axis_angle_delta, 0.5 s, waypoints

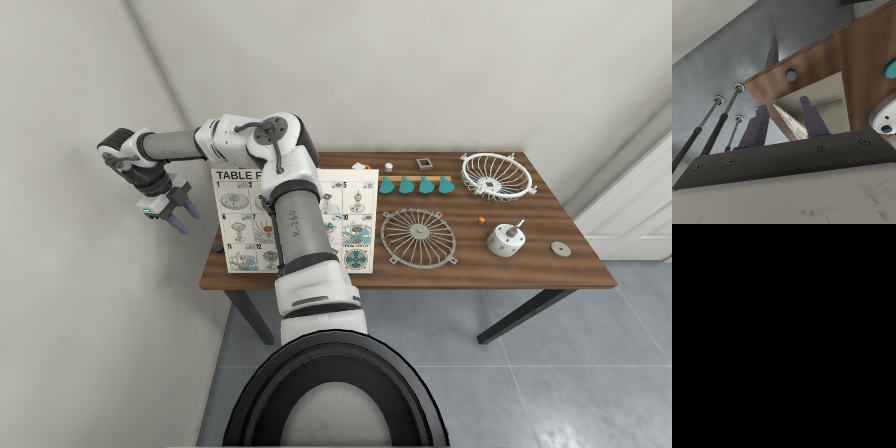R 683 385 157, -3 -16 -99, 97 -24 1, 44. Base. Head 0 52. Camera 246 0 699, 62 0 -78, 0 -100 0

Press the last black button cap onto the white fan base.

position: 1.5 -2.4 -6.7; rotation: -0.65 0.17 0.74 4.3
base: 0.0 0.0 0.0
head: -0.1 -0.1
